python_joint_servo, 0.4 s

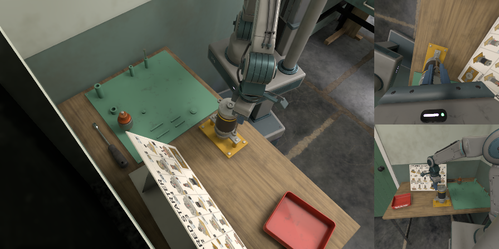R joints -51 14 3 102 -1 64 110, 333 371 182, 0 0 -100, 82 57 0, 15. Torso joints 423. Camera 701 711 910, -24 -46 -86, -90 44 1
arm.servo_j([-0.894, 0.248, 0.050, 1.777, -0.013, 1.121, 1.917])
arm.gripper.move(0.015)
torso.move(0.423)

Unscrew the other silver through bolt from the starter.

arm.servo_j([-0.986, 0.257, -0.073, 1.762, 0.023, 1.126, 2.770])
